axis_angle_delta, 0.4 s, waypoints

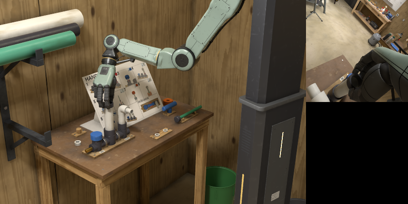R 469 372 990, 0 -1 -100, -58 81 -1, 34, tips 18 29 148, 31 83 150, 7 82 149, -13 48 76. Base. Camera -1164 1300 1801, 75 -53 -40, -58 -81 0

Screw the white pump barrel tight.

position: -0.1 0.2 0.0; rotation: 0.00 -0.01 -1.00 34.8; gripper: 1.9; thumb: 0.5 3.0 -0.9; index: -0.2 -1.4 -0.3; middle: 0.0 -1.4 -0.4; ring: 0.0 0.1 -0.5
base: 0.0 0.0 0.0
